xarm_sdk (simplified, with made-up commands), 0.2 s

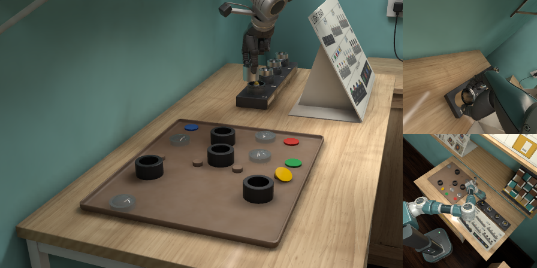R 38 -669 121, 1 -1 -100, -71 -70 0, 35, tips 15 22 124, 24 72 125, 6 71 125, -10 43 56, -22 42 51. Base. Camera 1167 64 494, -71 -58 -39, -62 78 -3
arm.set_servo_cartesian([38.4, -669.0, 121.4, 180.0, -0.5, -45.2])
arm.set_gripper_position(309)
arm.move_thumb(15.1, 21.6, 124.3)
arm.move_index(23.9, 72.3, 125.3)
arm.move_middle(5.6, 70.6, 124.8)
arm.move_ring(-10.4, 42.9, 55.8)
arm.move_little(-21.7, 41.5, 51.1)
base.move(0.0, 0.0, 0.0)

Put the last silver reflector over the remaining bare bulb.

arm.set_servo_cartesian([6.8, -671.1, 113.6, 179.6, -0.2, -49.9])
arm.set_gripper_position(177)
arm.move_thumb(16.1, 38.0, 120.8)
arm.move_index(22.9, 62.8, 123.4)
arm.move_middle(5.5, 62.3, 122.1)
arm.move_ring(-10.6, 43.3, 55.5)
arm.move_little(-21.2, 41.1, 51.5)
base.move(0.0, -0.1, 0.0)
